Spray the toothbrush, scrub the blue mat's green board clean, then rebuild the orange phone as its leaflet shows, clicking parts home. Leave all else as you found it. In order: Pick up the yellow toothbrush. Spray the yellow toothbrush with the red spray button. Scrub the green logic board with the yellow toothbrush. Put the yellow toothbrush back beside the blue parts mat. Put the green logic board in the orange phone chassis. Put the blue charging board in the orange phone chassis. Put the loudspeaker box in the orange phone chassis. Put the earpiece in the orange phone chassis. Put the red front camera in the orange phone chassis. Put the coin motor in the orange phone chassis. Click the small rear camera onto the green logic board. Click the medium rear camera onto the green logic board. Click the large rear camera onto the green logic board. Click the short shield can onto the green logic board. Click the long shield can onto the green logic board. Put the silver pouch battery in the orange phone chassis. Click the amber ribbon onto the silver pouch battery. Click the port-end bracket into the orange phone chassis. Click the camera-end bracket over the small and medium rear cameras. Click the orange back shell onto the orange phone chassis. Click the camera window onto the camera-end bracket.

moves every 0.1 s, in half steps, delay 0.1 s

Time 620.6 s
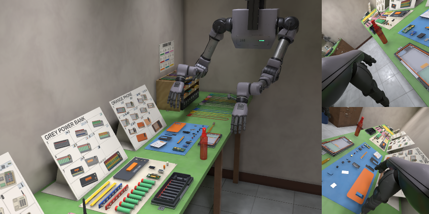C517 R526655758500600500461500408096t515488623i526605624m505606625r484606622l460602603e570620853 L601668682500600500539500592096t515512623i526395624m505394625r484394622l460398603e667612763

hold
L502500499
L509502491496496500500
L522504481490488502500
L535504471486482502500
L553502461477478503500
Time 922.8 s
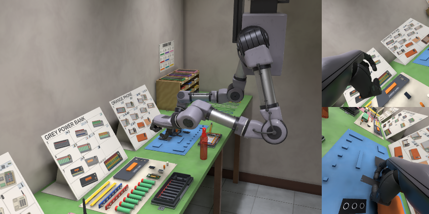C517 R519693717505600497429501429006t515531608i522559610m505543574r489540566l473538559e603625706 L495641596460586531569550447010t516471608i522436610m505457574r489460566l473463559e608622550

Rm500500497r500500497
Rm500500497r500500497l500500498
Rm500500497l500500498
Rm500500497r500500497l500500498
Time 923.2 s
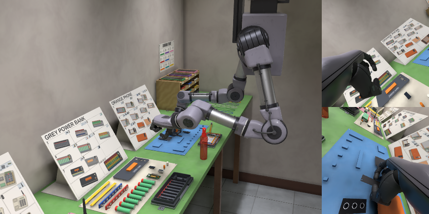C517 R519693717505600497429501429005t515531608i522559609m505544570r489540562l473538556e603625706 L495641596460586531569550447010t516471608i522436610m505457574r489460566l473463559e608622550

Rm500500497r500501497l500501498
hold
R504502500m500500497r500501498l500501498
hold
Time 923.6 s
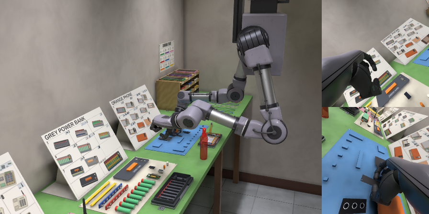C517 R519693717505600497429501429005t515531608i522559609m505544567r488541558l473538554e603625706 L495641596460586531569550447010t516471608i522436610m505457574r489460566l473463559e608622550

R503500501m500500497r500501498l500501498
R503498501
R501496502
R500492500t500503499i500497499m500501499r500501499l500501499
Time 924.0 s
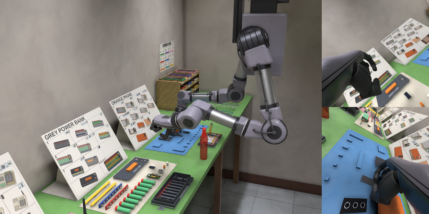C517 R520692717505600497429501429001t516534608i522556608m505544563r488542556l472539551e604625707 L495641596460587531569550447010t516471608i522436610m505457574r489460566l473463559e608622550

R497486499t500502499i500497499
R500488500t499500501i500500502m500500511r500498510l501498509
R500494500t500503502i500498503m500499512
Ri500498502
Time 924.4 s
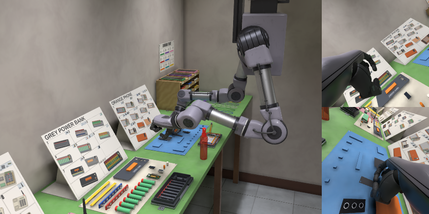C517 R520690717505600497429501429000t516537607i521553607m505544565r488542558l473539553e604625707 L495641596460587531569550447010t516471608i522436610m505457574r489460566l473463559e608622550

R500500500t500500501i500501501l500500502
Rt500495500i501508500
R502502499t500491500i501511500
R502502499500498500500t500491500i501511499
